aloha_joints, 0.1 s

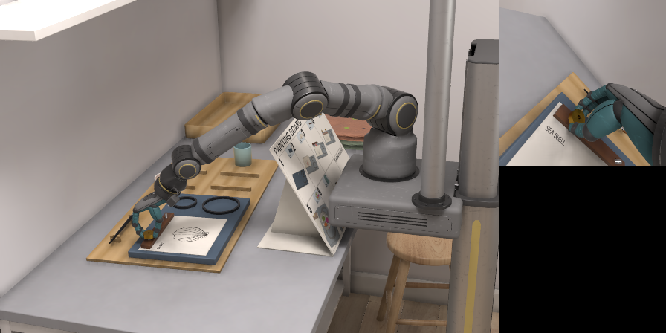R joints -52 65 -32 67 14 22 29, 592 303 58, 0 0 -100, 100 7 0, 18, tips 13 24 104, 20 55 105, 5 53 105. Torso joints 584. Base. Camera -179 1726 885, 31 -87 -38, -95 -32 -4
[-0.904, 1.134, -0.556, 1.165, 0.249, 0.387, 0.510, 0.22, 0.013, 0.024, 0.104, 0.020, 0.055, 0.105, 0.005, 0.053, 0.105, 0.584, 0.000, 0.000, 0.000]

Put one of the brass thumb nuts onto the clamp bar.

[-0.907, 1.139, -0.560, 1.159, 0.248, 0.391, 0.514, 0.20, 0.013, 0.023, 0.104, 0.019, 0.055, 0.105, 0.005, 0.054, 0.105, 0.584, 0.000, 0.000, 0.000]
